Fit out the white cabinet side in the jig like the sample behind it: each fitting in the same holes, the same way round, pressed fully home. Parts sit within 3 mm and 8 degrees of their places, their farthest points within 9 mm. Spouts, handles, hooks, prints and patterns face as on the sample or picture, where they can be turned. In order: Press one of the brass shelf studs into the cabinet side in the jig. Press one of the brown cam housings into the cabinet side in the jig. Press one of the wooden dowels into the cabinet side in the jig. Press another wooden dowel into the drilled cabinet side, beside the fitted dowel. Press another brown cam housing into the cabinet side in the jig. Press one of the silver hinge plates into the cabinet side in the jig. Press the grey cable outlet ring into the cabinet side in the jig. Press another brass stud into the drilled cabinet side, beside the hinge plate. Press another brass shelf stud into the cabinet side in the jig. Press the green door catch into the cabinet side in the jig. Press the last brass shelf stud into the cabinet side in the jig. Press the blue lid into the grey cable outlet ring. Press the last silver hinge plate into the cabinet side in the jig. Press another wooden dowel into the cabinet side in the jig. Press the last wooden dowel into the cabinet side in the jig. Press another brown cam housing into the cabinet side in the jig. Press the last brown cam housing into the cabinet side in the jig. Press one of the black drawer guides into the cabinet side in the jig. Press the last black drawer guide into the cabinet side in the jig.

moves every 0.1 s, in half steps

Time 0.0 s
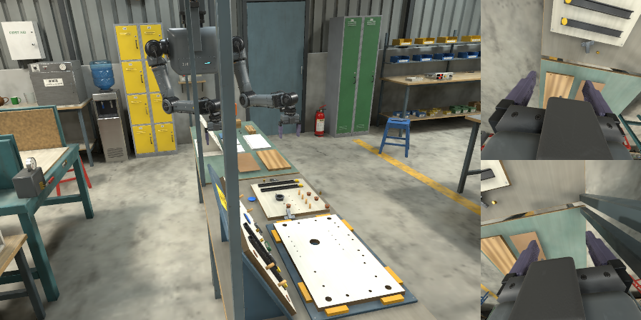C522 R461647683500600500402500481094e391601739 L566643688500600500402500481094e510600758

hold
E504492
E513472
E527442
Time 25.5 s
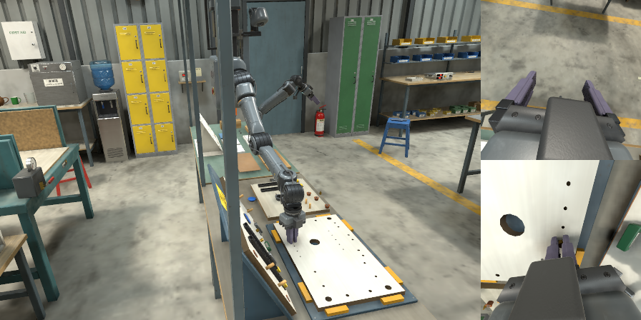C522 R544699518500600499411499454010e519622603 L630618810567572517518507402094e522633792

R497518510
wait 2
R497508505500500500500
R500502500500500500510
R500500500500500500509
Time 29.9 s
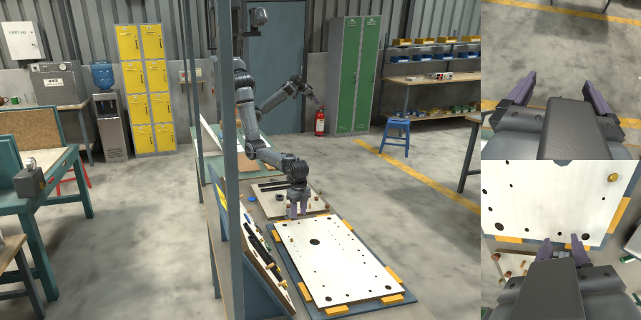C522 R557688553503600500412503452039e515639631 L630618810567572517518507402094e522633792

R536502596
R537502594
R537502594500498500500
R536504596
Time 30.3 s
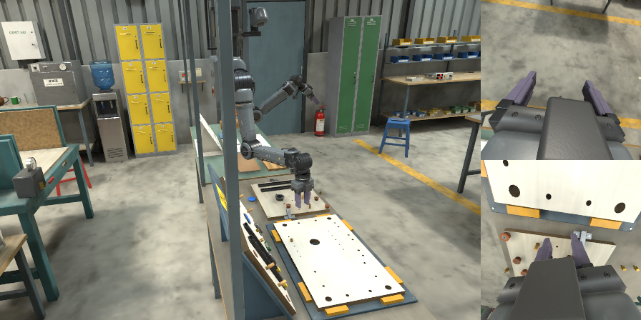C522 R566688574504600500413503451039e509643643 L630618810567572517518507402094e522633792

R536504596502498501500
R537502594
R537502594502498501500
R537504594499496502500
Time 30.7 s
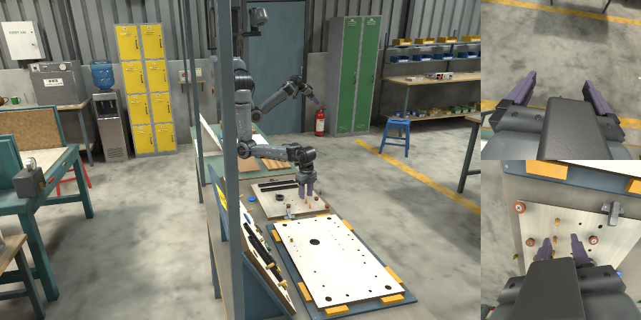C522 R574689595502600500414502449039e503644650 L630618810567572517518507402094e522633792

R534504595
R535504593501498503500
R534506588
R527506568501498503500
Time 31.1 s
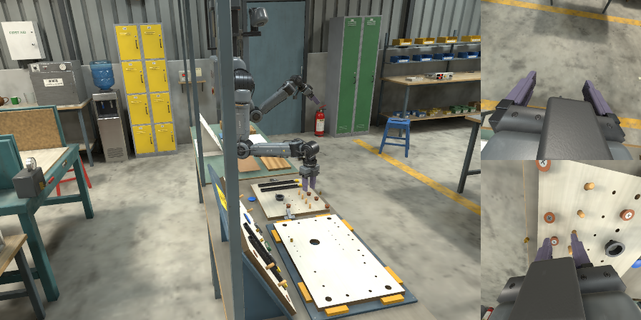C522 R581690615501600500415500448039e499644651 L630618810567572517518507402094e522633792

R516504547
R510502522
hold
hold
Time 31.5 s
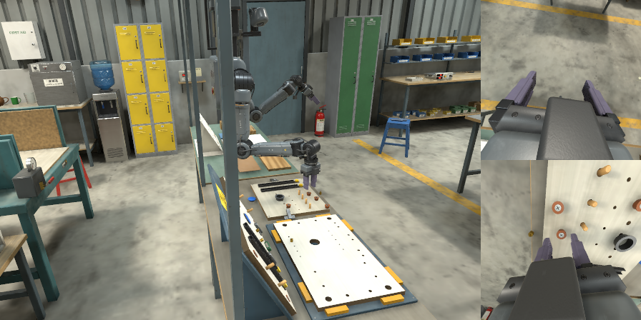C522 R583690619500600500415500448039e500644650 L630618810567572517518507402094e522633792

hold
hold
R499516502
R498534503
R498540503
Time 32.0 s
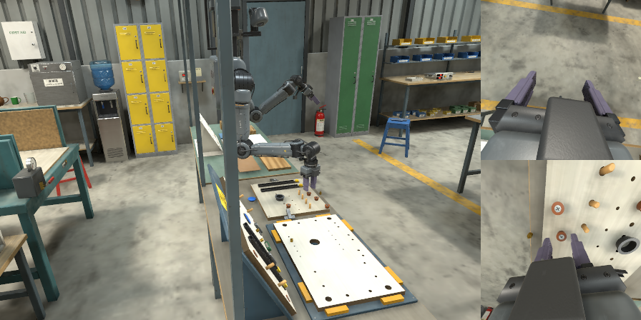C522 R583694620500600500415500448039e500644652 L630618810567572517518507402094e522633792

R499536502
R498520499
R498506499
hold
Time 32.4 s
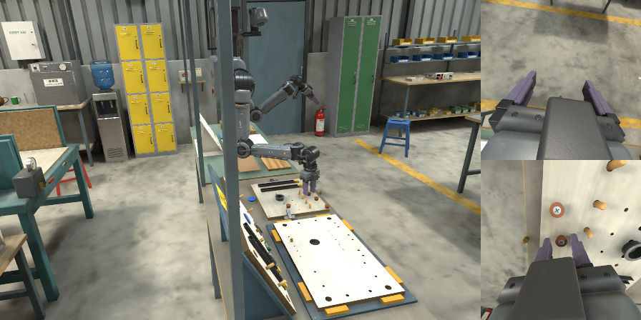C522 R582699620500600500415500447039e500645654 L630618810567572517518507402094e522633792

R500500500500500500461
hold
hold
hold
hold
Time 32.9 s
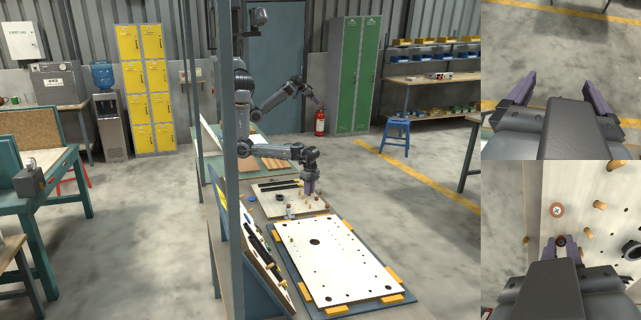C522 R582699620500600500415500447022e500645654 L630618810567572517518507402094e522633792

hold
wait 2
R500484500
R503466495500498500500
R513460470501490498500
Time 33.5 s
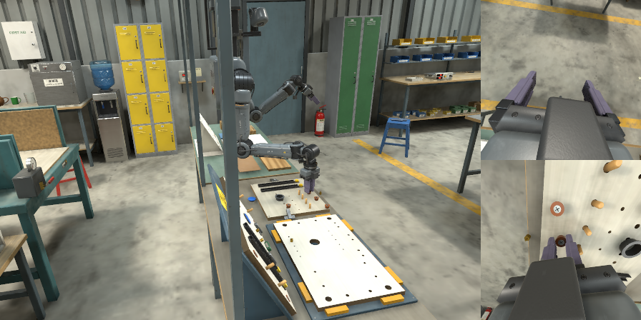C522 R583695619500600500415500447022e500645652 L630618810567572517518507402094e522633792

R527462444499482497500
R536472424499474497500
R536484412498472499500
R529490408498470499500
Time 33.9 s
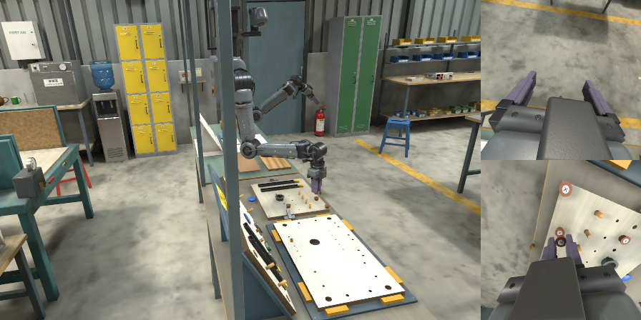C522 R588689606502600500424501435022e511643648 L630618810567572517518507402094e522633792

R525494408498470499500
R520498405498470499500
R513498403498470499500
R507500402499470502500
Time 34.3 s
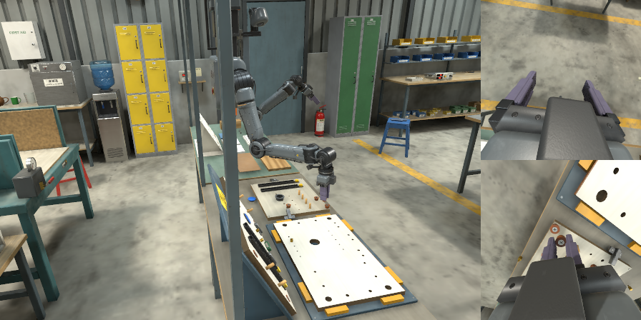C522 R594689586502600500441501419022e522640640 L630618810567572517518507402094e522633792

R502504403499470502500
R498506406499472502500
R493508414499476502500
R495514439497482501500
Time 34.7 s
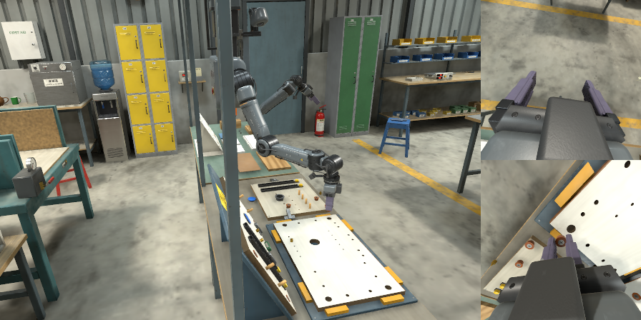C522 R593690562500600500462500407022e530633627 L630618810567572517518507402094e522633792

R496520467498490499500
R497516489500496500500
hold
hold
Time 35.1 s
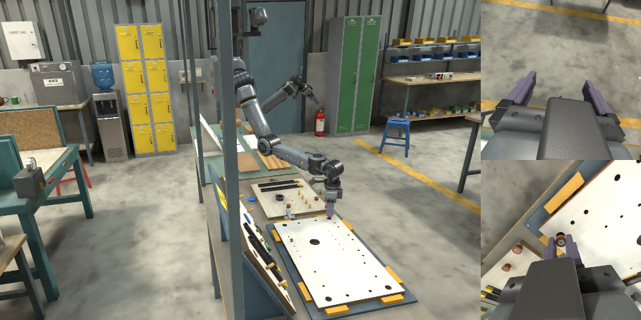C522 R593693558500600500467500406022e531631624 L630618810567572517518507402094e522633792

hold
hold
hold
R499508502
R498514503
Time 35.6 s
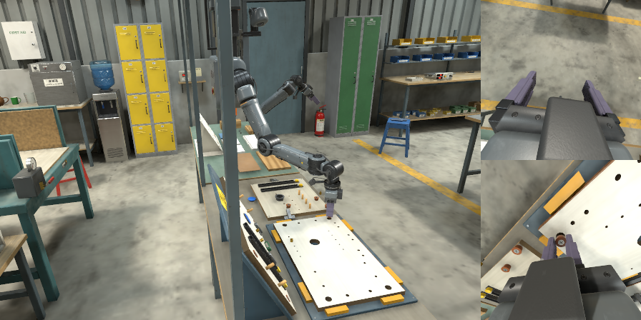C522 R593694558500600500467500406022e531632624 L630618810567572517518507402094e522633792

R499514502
R500510500
R501508498
R500508500
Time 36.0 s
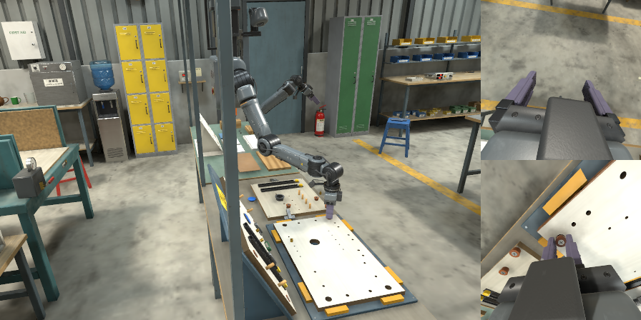C522 R593696558500600500467500406022e531632624 L630618810567572517518507402094e522633792

R500508500
R500510500
R500510500
R500510500
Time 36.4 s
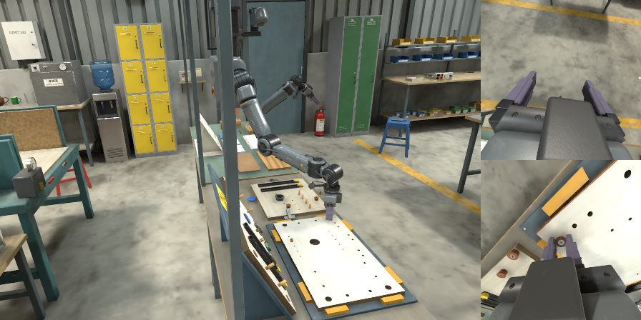C522 R593698558500600500467500406022e531631624 L630618810567572517518507402094e522633792

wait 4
R499502502500500500510
R499502502500500500509
hold
hold
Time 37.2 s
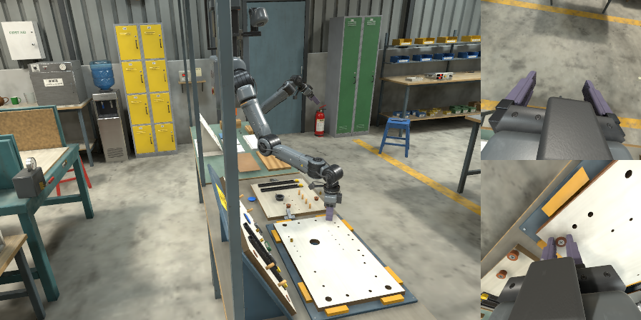C522 R593699558500600500467500406030e531631624 L630618810567572517518507402094e522633792

hold
hold
hold
R500494500
R500488500500500500470
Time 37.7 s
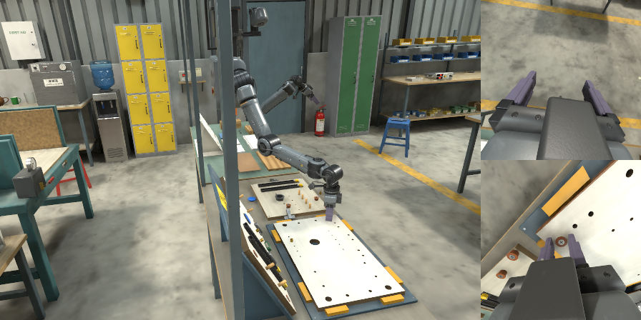C522 R593698558500600500467500406031e531632624 L630618810567572517518507402094e522633792

hold
hold
hold
hold
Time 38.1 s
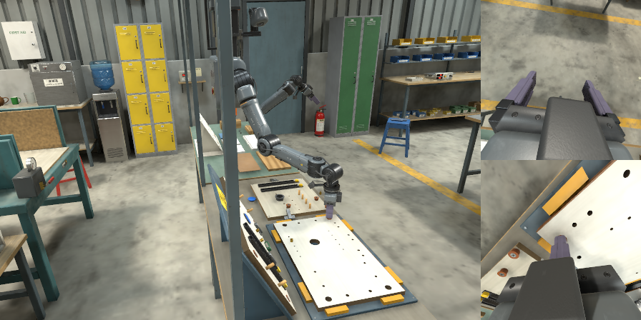C522 R592697558500600500467500406000e531632624 L630618810567572517518507402094e522633792

R499508502
R497516505502498501500
R495524509
R490534513503500502500
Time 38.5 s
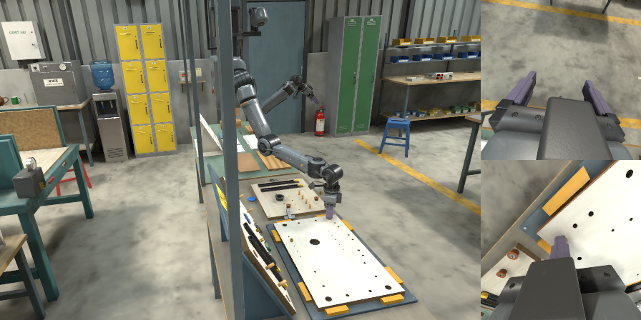C522 R593698558500600500467500405000e531632624 L630618810567572517518507402094e522633792

R487544518
R485550521502500504500
R485552521
hold
hold
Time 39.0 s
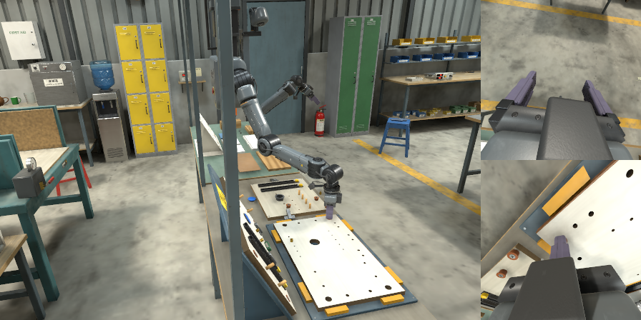C522 R593698558500600500467500406000e530632625 L631619809567572517518506402094e521633792

R489536514
R492516509502500501500
R496482507500500500500
R496448511500502500525 L498498503
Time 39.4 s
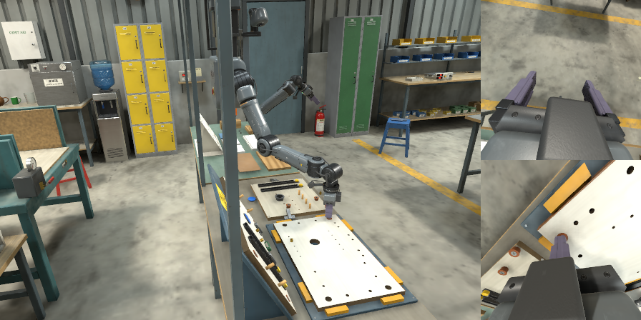C522 R592696560500600500467500406000e530632625 L630618810567572517518507402094e522634792

R489444533496514500500
R475470565495526501500
R466494589496532502500
R464500595497534501500
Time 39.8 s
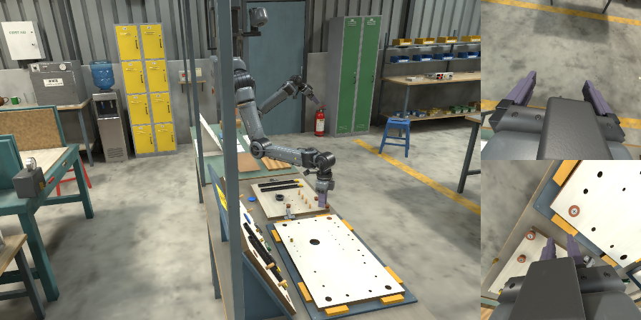C522 R587689574499600497449497414025e522639634 L630618810567572517518507402094e522633792

R467500594497534501500
R467502594497532501500
R467502594500532500500
R468500593501534498500
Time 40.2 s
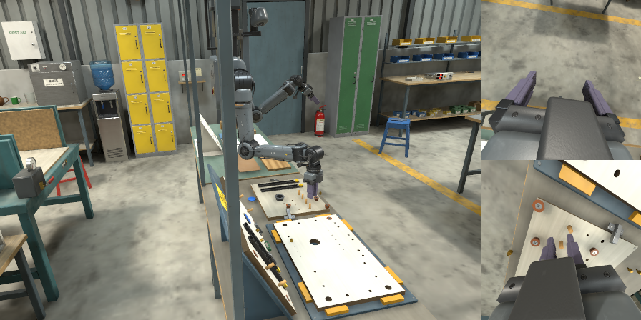C522 R579689595499600495429496430025e506644645 L630618810567572517518507402094e522633792

R468500593501534498500
R468502593504532498500
R470502594505532499500
R473502589505530499500
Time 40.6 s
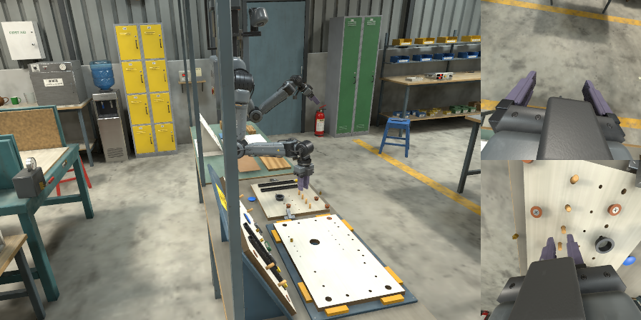C522 R573689616499600498414498450025e492644651 L630618810567572517518507402094e522633792

R482512561505522499500
R490520532503512499500
R497512512
hold
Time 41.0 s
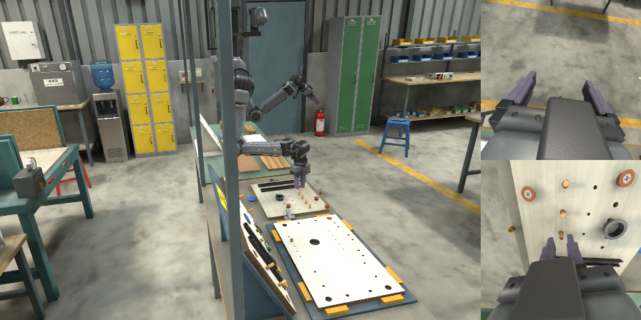C522 R570692622500600499410500457025e487644654 L630618810567572517518507402094e522633792

hold
R500502500
hold
hold
hold
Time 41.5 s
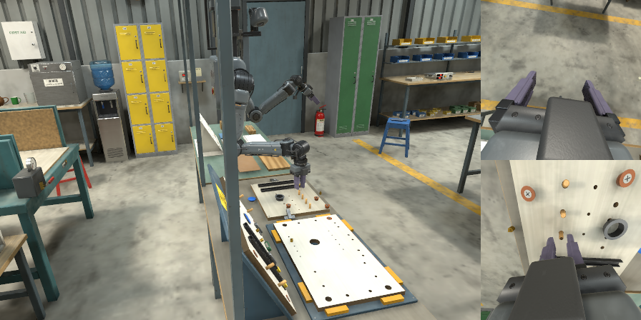C522 R570692622500600499410500457025e487644654 L630618810567572517518507402094e522633792

R500516500503500499500
R499534502
R498540503
R499536502
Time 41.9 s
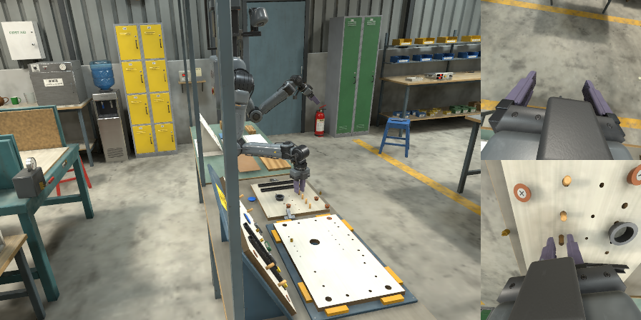C522 R570698623500600501410500457025e488644658 L630618810567572517518507402094e522633792

R500522500
hold
hold
R498500499500500500475
hold
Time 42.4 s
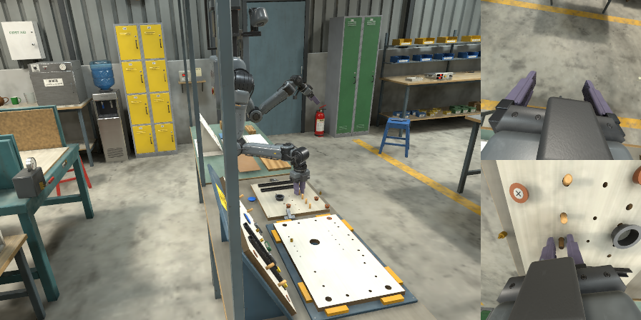C522 R570700623500600501410500457025e489644659 L630618810567572517518507402094e522633792

hold
hold
hold
hold
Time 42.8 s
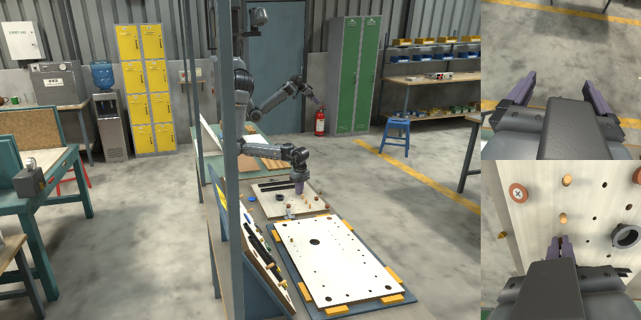C522 R570700623500600501410500457009e489644659 L630618810567572517518507402094e522633792

hold
hold
R501482498
R501462498
R501438491
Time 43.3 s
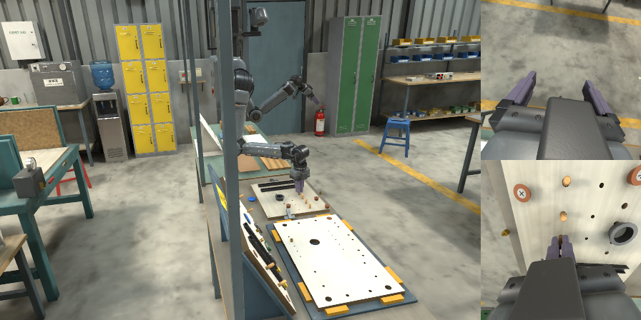C522 R570696622500600500410501457009e488644657 L630618810567572517518507402094e522633792

R501426482500498500500
R505446449497496501500
R510476417496492500500
R510492401496490500500
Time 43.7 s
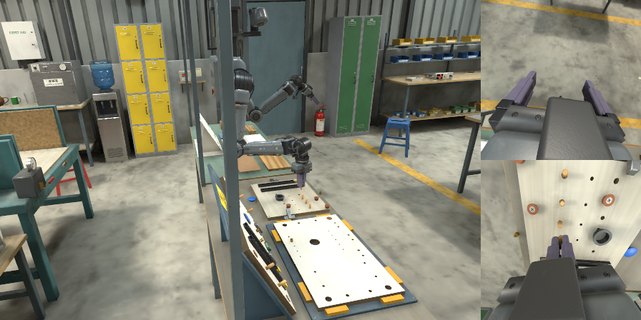C522 R571685612500600499411500454009e492644651 L630618810567572517518507402094e522633792

R510498401496490500500
R510500401496490500500
R509500403497490501500
R509500403497490501500
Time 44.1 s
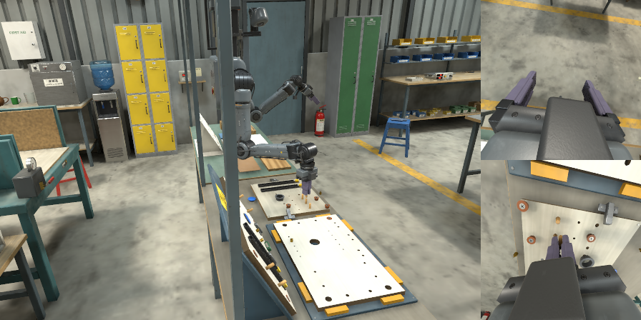C522 R573685590500600497415499447009e503644646 L630618810567572517518507402094e522633792

R510502401500488500500
R509506403500488500500
R511506404502488501500
R510510406502488501500
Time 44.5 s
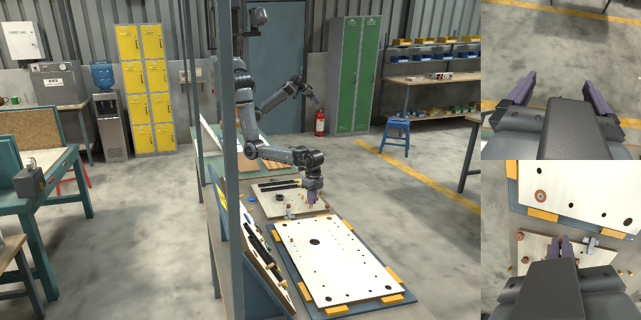C522 R575686568500600498421499439009e515641636 L630618810567572517518507402094e522633792

R509512415503490499500
R506522443503494499500
R504530474
R500522493
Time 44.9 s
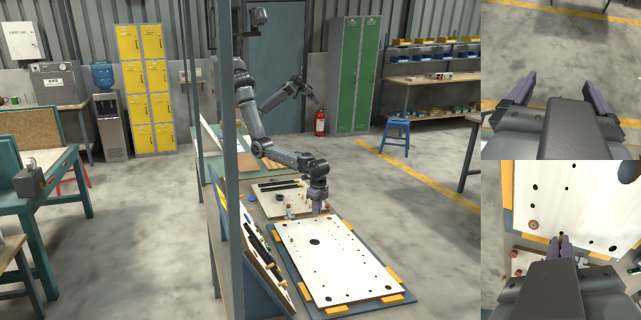C522 R577691555500600500424500435009e523636628 L630618810567572517518507402094e522633792

R500508500
hold
hold
hold
hold
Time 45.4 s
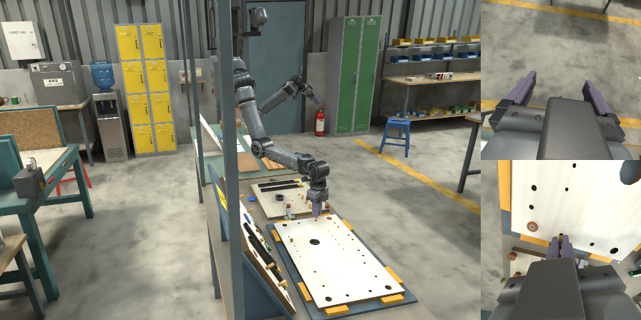C522 R577692555500600500424500435009e523636628 L630618810567572517518507402094e522633792

hold
R497504501499498502500
R496510502
R496510502499500502500
R499510502
